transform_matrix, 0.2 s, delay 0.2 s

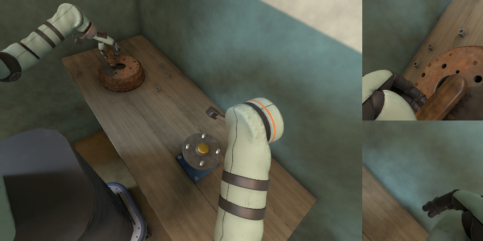R 540 -203 224, 0 0 -100, 100 0 0, 81, tips 13 -10 103, 18 89 104, 3 90 105. L 456 469 98, 0 -1 -100, -94 33 0, 23, tips 12 -21 104, 15 -57 105, 1 -57 105. Base. Camera 234 -257 632, 41 40 -82, 78 -61 10
right matrix: -0.001 1.000 -0.002 0.540 1.000 0.001 -0.001 -0.203 -0.001 -0.002 -1.000 0.224; gripper: 0.081; thumb: 0.013 -0.010 0.103; index: 0.018 0.089 0.104; middle: 0.003 0.090 0.105
left matrix: -0.328 -0.945 0.000 0.456 -0.945 0.328 -0.010 0.469 0.009 -0.003 -1.000 0.098; gripper: 0.023; thumb: 0.012 -0.021 0.104; index: 0.015 -0.057 0.105; middle: 0.001 -0.057 0.105
base: 0.000 0.000 0.000

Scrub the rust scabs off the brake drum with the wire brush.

right matrix: -0.001 1.000 -0.001 0.539 1.000 0.001 -0.002 -0.201 -0.002 -0.001 -1.000 0.224
left matrix: -0.326 -0.945 -0.001 0.442 -0.945 0.326 -0.008 0.415 0.008 -0.002 -1.000 0.094; gripper: 0.008; thumb: 0.017 -0.060 0.084; index: 0.017 -0.033 0.096; middle: 0.003 -0.044 0.100
